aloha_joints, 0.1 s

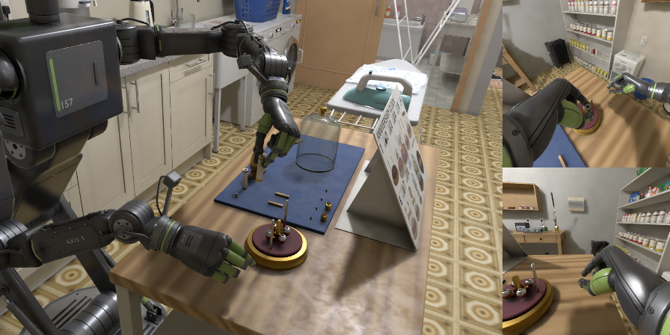R joints 13 13 -15 105 4 -38 51, 590 -128 77, 58 50 -64, 82 -36 46, 0, tips 15 37 124, 16 57 126, 6 44 75, -10 40 66, -21 39 59. L joints 93 42 -93 95 99 -40 35, 539 48 200, -19 -49 -85, -91 41 -4, 1, tips 15 -35 124, 16 -59 125, 7 -45 65, -10 -42 58, -22 -41 53. Torso joints 438. Base. Camera 814 -677 596, -34 81 -47, 91 41 6
[1.630, 0.737, -1.625, 1.650, 1.735, -0.703, 0.607, 0.02, 0.015, -0.035, 0.124, 0.016, -0.059, 0.125, 0.007, -0.045, 0.065, -0.010, -0.042, 0.058, -0.022, -0.041, 0.053, 0.220, 0.226, -0.258, 1.836, 0.074, -0.665, 0.893, 0.00, 0.015, 0.037, 0.124, 0.016, 0.057, 0.126, 0.006, 0.044, 0.075, -0.010, 0.040, 0.066, -0.021, 0.039, 0.059, 0.438, 0.000, 0.000, 0.000]

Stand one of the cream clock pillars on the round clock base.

[1.647, 0.592, -1.632, 1.515, 1.669, -0.695, 0.716, 0.00, 0.017, -0.047, 0.121, 0.018, -0.049, 0.122, 0.007, -0.045, 0.064, -0.010, -0.043, 0.056, -0.021, -0.041, 0.052, 0.220, 0.227, -0.258, 1.836, 0.076, -0.664, 0.893, 0.00, 0.015, 0.037, 0.124, 0.016, 0.057, 0.126, 0.006, 0.044, 0.075, -0.010, 0.041, 0.066, -0.021, 0.039, 0.059, 0.438, 0.000, 0.000, 0.000]
